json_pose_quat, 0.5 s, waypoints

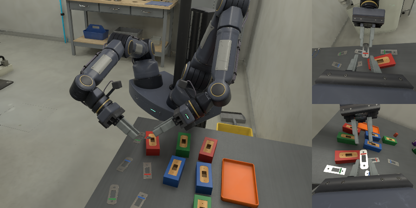R 471 331 78, -42 72 -56, 67 66 35, 24. L 415 384 100, 73 -40 -56, -65 -66 -38, 34. Camera 857 903 578, -55 -67 -49, -79 61 5
{"right": {"position": [0.471, 0.331, 0.078], "rotation": [0.348, -0.267, -0.841, -0.316], "gripper": 0.024}, "left": {"position": [0.415, 0.384, 0.100], "rotation": [0.007, 0.781, -0.413, 0.468], "gripper": 0.034}}

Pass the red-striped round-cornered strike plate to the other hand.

{"right": {"position": [0.469, 0.336, 0.083], "rotation": [0.346, -0.258, -0.841, -0.325], "gripper": 0.022}, "left": {"position": [0.422, 0.378, 0.095]}}
